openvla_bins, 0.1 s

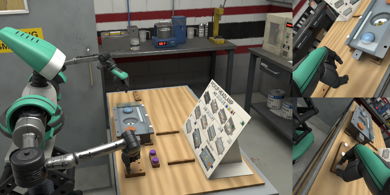R -73 290 1165, 5 91 41, -13 -40 91, 3, tips 15 33 124, 16 59 125, 7 44 64, -10 41 57, -21 41 52. L -144 -42 1707, 4 92 40, -94 -10 33, 22, tips 15 -21 124, 15 -73 125, 6 -43 74, -10 -40 66, -21 -39 59. Base. Camera 773, -3 -92 -40

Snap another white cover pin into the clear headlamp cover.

128 124 126 128 128 128 0 128 128 128 128 128 128 128 129 128 127 129 127 128 128 128 128 128 128 128 128 128 58 128 128 128 128 128 128 128 128 128 128 128 128 128 128 128 128 128 128
